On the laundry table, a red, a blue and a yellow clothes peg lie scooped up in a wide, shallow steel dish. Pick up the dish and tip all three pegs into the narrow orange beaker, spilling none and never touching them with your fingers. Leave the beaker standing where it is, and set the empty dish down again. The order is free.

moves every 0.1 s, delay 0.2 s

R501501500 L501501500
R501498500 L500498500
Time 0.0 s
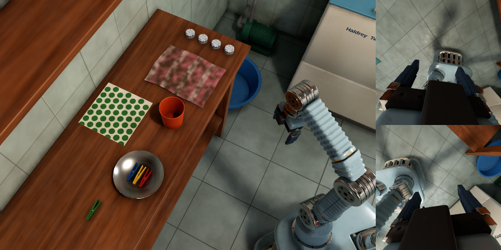C564 R586780384500600500471500596094e628756326 L569780203500600500472500596094e638761205

R500491500e500491501 L500491500e499491500
R500483500e500482501 L500482500e500482500
R501478500e500477500 L501477500e500477500
R501479500e500478500 L501479500e500478500
R501483500e500480499 L501484500e502479499
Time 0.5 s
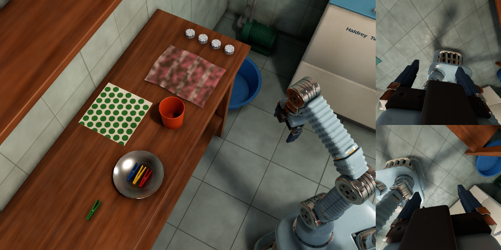C564 R586774384500600500471500596094e628752327 L569774203500600500472500596094e637758205

R501492500e500488499 L501492500e502487499
hold
hold
hold
hold
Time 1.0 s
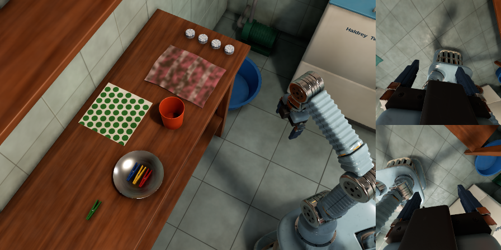C564 R586769384500600500471500596094e628744326 L569768203500600500472500596094e638750205

R495500499499502501491
R487500496498504501482
R477500493496507502500
R468499490494510503491
R459498489492513504500
R453497487491515504491
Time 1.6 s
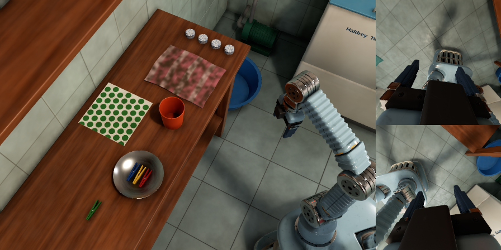C564 R580768383499600497477503597076e626745328 L569768203500600500472500596094e638750205

R452498486491515504500e481504524
R451498486491516505491e481506524
R451498486491516505500e483507528
R451498486491516505491
R452498487491516505500
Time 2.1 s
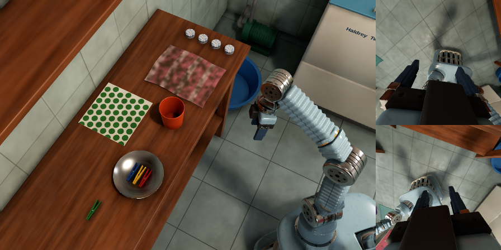C564 R557767376490598484502517599049e617747341 L569768203500600500472500596094e638750205

R454498487490516505491
R454499487490516506500
R455499488491516506491
R455499487491516505500
R456500487490516505496
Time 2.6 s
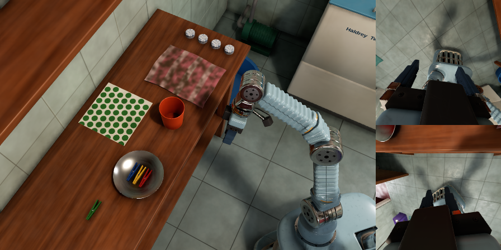C564 R532766369477593473527533590031e608753358 L569768203500600500472500596094e638750205

R459501488491516505500
R460502489491516505500
R462503490491516505500
R464503491491516505500
R467504491491516505500
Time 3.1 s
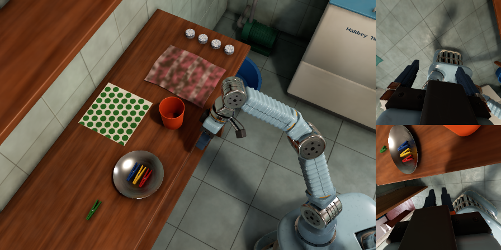C564 R510766363461586467548550572018e597760365 L569768203500600500472500596094e638750205

R469505491491516505500
R471506492492516505500e501501502
R472508492492515505500
R475510493493513504500
R479510493495510503500
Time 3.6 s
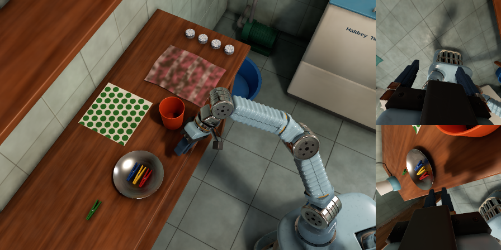C564 R493768358446577467561563547018e594762366 L569768203500600500472500596094e638750205

R485508494497507503500
R490507496498504502500
R496504498
hold
R501500500
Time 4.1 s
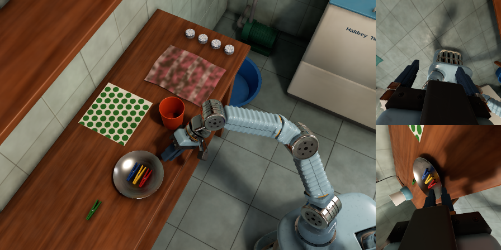C564 R483772355437572470565570531018e593762366 L569768203500600500472500596094e638750205

hold
R500501500
R499505499
R497509499
R494513498
R492516497500500500496
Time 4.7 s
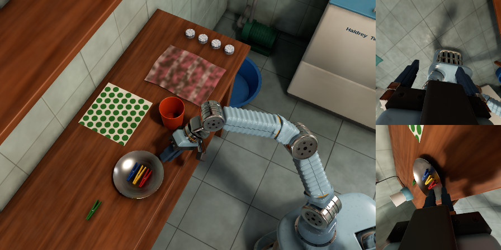C564 R482774355437572470565570531018e593763366 L569768203500600500472500596094e638750205

R492515496
R493511496501500500496
R494508496
R495507497
R497505498
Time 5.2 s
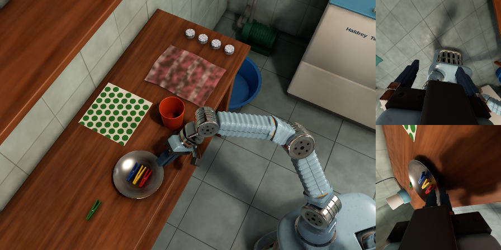C564 R478780353437572470565569531013e591764367 L569768203500600500472500596094e638750205

R498503499
hold
hold
R501500500
R501500500500500500487
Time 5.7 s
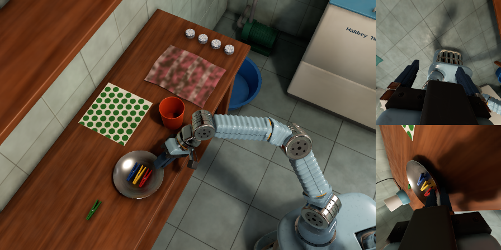C564 R476783352437572470565569531013e589765367 L569768203500600500472500596094e638750205

hold
hold
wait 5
R502501500500501500500
hold
R502501500
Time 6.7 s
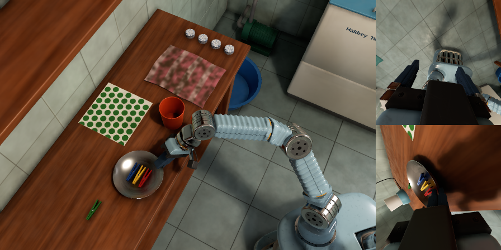C564 R476782352437572470565570532005e589765367 L569768203500600500472500596094e638750205

hold
hold
R502497500
R503492501
R504484504499503500500
R507477509500506501500
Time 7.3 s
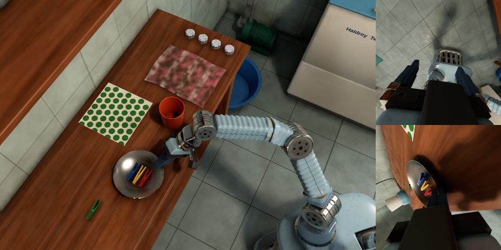C564 R476782353437572471565570531005e590765367 L569768203500600500472500596094e638750205

R512471514502509502500
R515468518504511502500
R517468523507513502500
R519470527509513503500
R521472530511513503500
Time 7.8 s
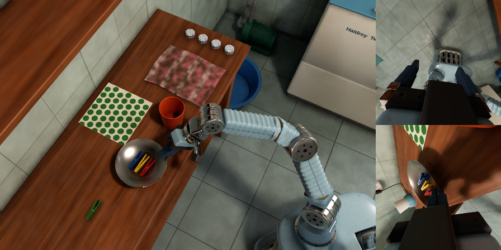C564 R481770358433572480568569525005e592761364 L569768203500600500472500596094e638750205

R522475532513512503500 L501501500
R522477535513512502500
R523478537513512502500
R523481539513513501500
R524483541514513500500
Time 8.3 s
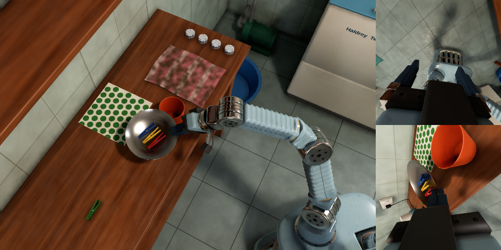C564 R491756374430570511570567523005e601755358 L569768203500600500472500596094e638750205

R524487541513512499500
R524489542513512499500
R523492542513512499500
R522494541513512498500
R520497537512511498500
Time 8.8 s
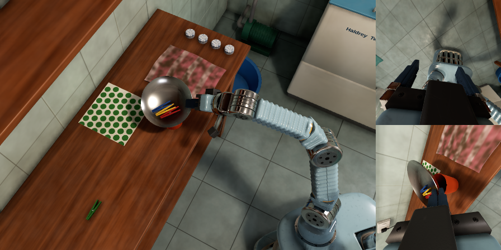C564 R503748396436564542576561522005e607752356 L569768203500600500472500596094e638750205

R517499532510509498500
R513500523507506498500
R509500515504504499500
R504500506502502500500
hold
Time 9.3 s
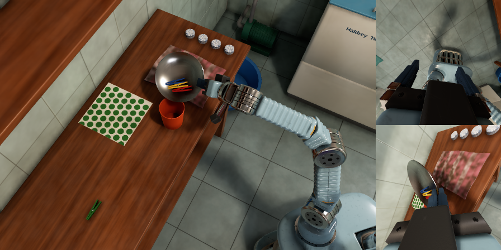C564 R512747414448557564582554519005e610751355 L569768203500600500472500596094e638750205

hold
R501500500501500501500
hold
hold
R500499499503500500500
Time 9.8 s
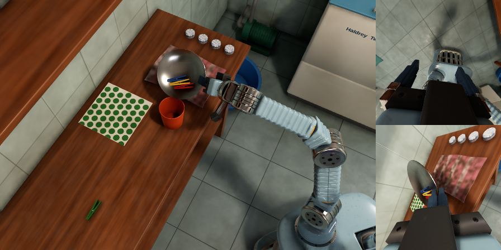C564 R513747416449555566583553518005e610751355 L569768203500600500472500596094e638750205

R500498497506500499500
R500496495510499498500
R499494494513499497500
R498492493516499496500
R497493492517499495500
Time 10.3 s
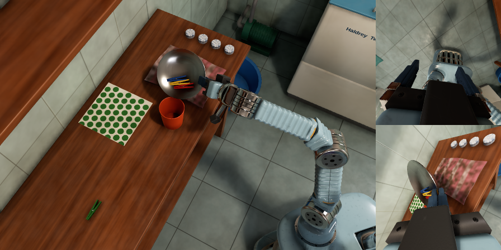C564 R513746415450551570583550523005e612750353 L569768203500600500472500596094e638750205

R497493492517499494500
R496494491517500494500
R496494491517500494500
R496495492517500495500
R497496492517500495500
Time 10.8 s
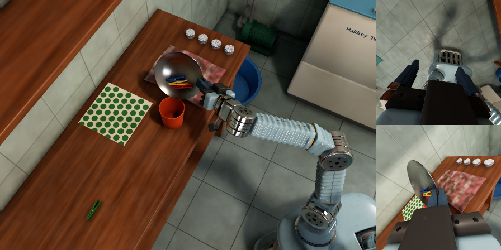C564 R511742411454532582587533536005e613750352 L569768203500600500472500596094e638750205

R498496491517500494500
R498496491516500494500
R498497491515500495500
R497499491514500496500
R498499491513500496500
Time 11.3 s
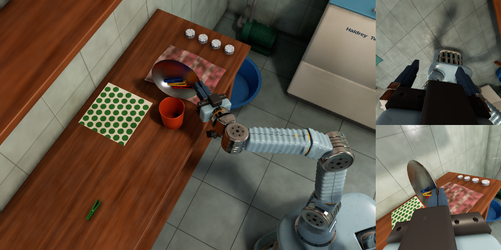C564 R509739406456511589590510543005e613749351 L569768203500600500472500596094e638750205

R498499492512500496500
R498499493511500497500
R498500494508500498500
R499501496506500498500
R501500498
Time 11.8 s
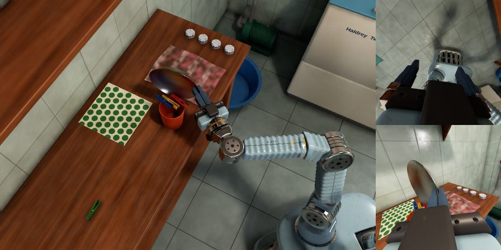C564 R508739402456494590590494544005e613750351 L569768203500600500472500596094e638750205

hold
hold
hold
R500498498498500501500
R498496495494499502500
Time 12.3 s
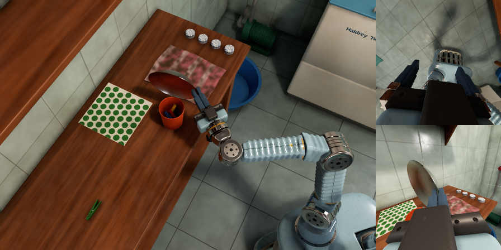C564 R507739401456490589590489543005e613750351 L569768203500600500472500596094e638750205

R496494491490498504500
R496492487486497506500
R495492485484496506500
R495494482483494506500
R494498482484492505500
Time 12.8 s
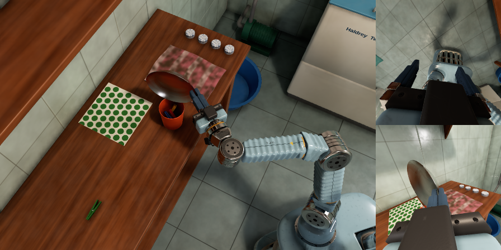C564 R506737397454500589589500546005e611750352 L569768203500600500472500596094e638750205

R494499480484491505500
R492503479484491504500
R490505478483491504500
R489508478483491503500
R488510477483491503500
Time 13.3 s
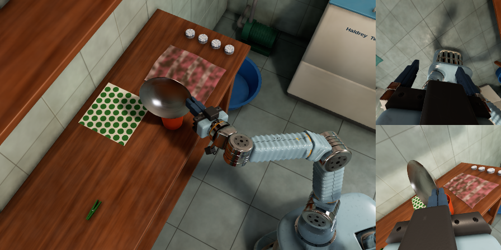C564 R502735387442522578581522554005e610750352 L569768203500600500472500596094e638750205

R487512476483491502500
R486514476483491501500
R486516476483491501500
R485518476482491500500
R485520477482491500500
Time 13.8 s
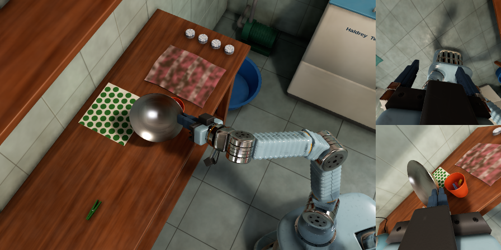C564 R495741375430542557571542556005e607751352 L569768203500600500472500596094e638750205

R485522478483492499500
R486523479483492498500
R485525479483491498500
R487525481483491498500
R488526483483491497500
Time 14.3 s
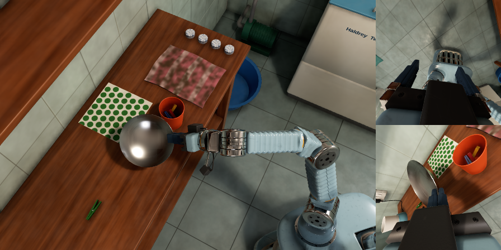C564 R486752363424558529564558550005e602753355 L569768203500600500472500596094e638750205

R489527486484491496500e487510513
R489528488484491496500
R491529491483491495500
R492529493484491495500
R494529497486492495500
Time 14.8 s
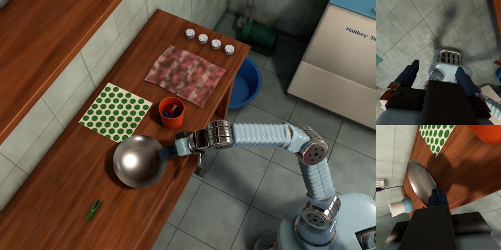C564 R480766354426567498560568542005e597758360 L569768203500600500472500596094e638750205

R497526498488494496500
R499522499491496497500
R500516500495498498500
R501509500
R501506500
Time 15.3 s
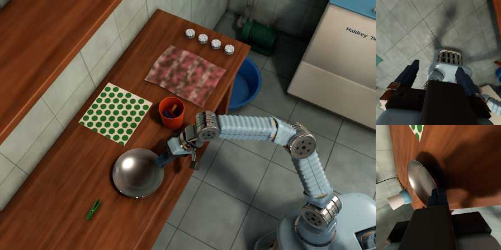C564 R477780352434570472562572532005e592764367 L569768203500600500472500596094e638750205

hold
hold
hold
R501501500500500500510
R501501500500500500508
hold
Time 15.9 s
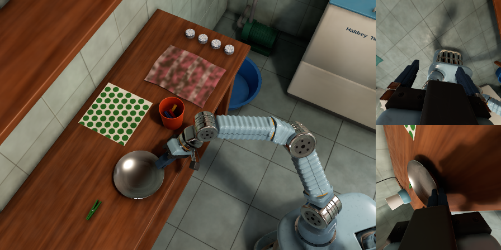C564 R477783352435570471562572532005e592764368 L569768203500600500472500596094e638750205

hold
R502498501
R506494502
R512488505
R518482508
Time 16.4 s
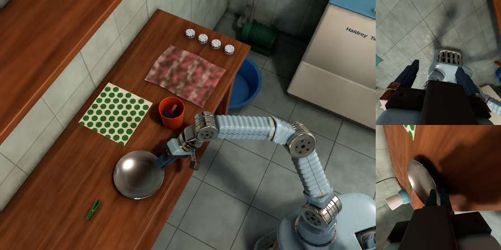C564 R477783352435570471562572531013e592764368 L569768203500600500472500596094e638750205

R524476510
R529471512
R528471512500500500526
R523477509
R514486505
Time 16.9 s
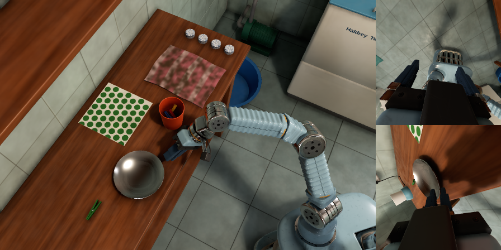C564 R486772357434570471562572531013e600759366 L569768203500600500472500596094e638750205

R507494502
hold
hold
hold
hold
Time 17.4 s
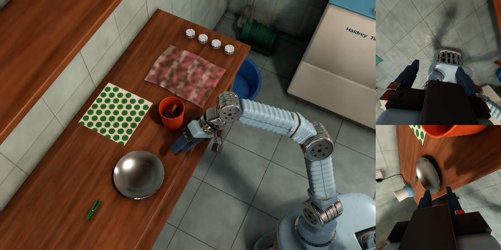C564 R493765359435570471562572531039e603757363 L569768203500600500472500596094e638750205

hold
hold
hold
hold
hold
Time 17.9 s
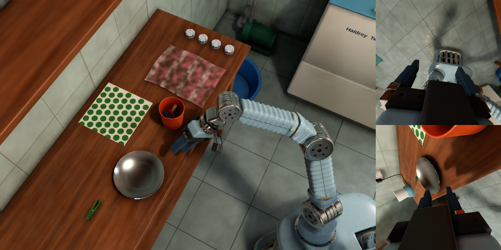C564 R493765360435570471562572531039e603757363 L569768203500600500472500596094e638750205

hold
hold
hold
hold
hold
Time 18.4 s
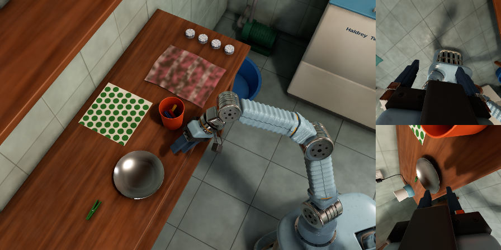C564 R493765360435570471562572531039e603757363 L569768203500600500472500596094e638750205

done
